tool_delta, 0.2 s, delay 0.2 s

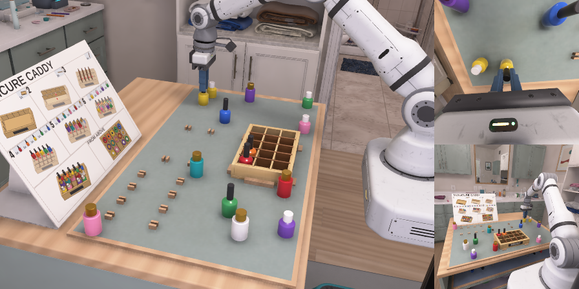R -22 529 1297, 0 100 0, -26 0 -97, 14. Base. Camera 601, 2 50 87, 100 -4 0

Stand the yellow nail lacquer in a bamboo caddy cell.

R518523427500500500486 B500500500
